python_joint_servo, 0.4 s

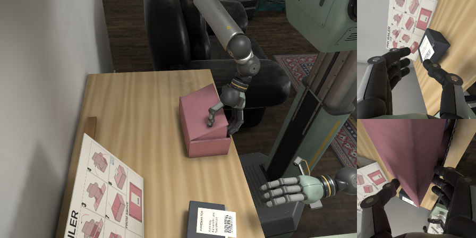R joints 73 9 -117 116 -50 -55 1, 367 78 132, 40 32 -86, -91 5 -41, 63, tips 0 -42 145, 23 40 146, 0 39 147, -23 39 147. L joints -9 72 -86 107 80 1 66, 333 391 155, 97 -9 -23, -24 -20 -95, 24, tips 0 22 145, 23 -20 146, 0 -20 146, -23 -20 147. Torso joints 874. Base. Camera 682 701 852, -17 -68 -72, -98 21 3
right.servo_j([1.276, 0.164, -2.034, 2.023, -0.877, -0.957, 0.010])
right.gripper.move(0.063)
right.move_thumb(0.000, -0.042, 0.145)
right.move_index(0.023, 0.040, 0.146)
right.move_middle(0.000, 0.039, 0.147)
right.move_ring(-0.023, 0.039, 0.147)
left.servo_j([-0.159, 1.249, -1.502, 1.874, 1.397, 0.012, 1.149])
left.gripper.move(0.024)
left.move_thumb(0.000, 0.022, 0.145)
left.move_index(0.023, -0.020, 0.146)
left.move_middle(0.000, -0.020, 0.146)
left.move_ring(-0.023, -0.020, 0.147)
torso.move(0.874)
base.move(0.000, 0.000, 0.000)

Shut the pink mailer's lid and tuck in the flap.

right.servo_j([1.299, 0.225, -1.959, 2.004, -0.887, -0.714, 0.010])
right.gripper.move(0.048)
right.move_thumb(0.000, -0.038, 0.146)
right.move_index(0.023, 0.036, 0.146)
left.servo_j([-0.285, 1.094, -1.193, 1.604, 1.268, 0.102, 1.021])
left.gripper.move(0.025)
left.move_thumb(0.000, 0.022, 0.144)
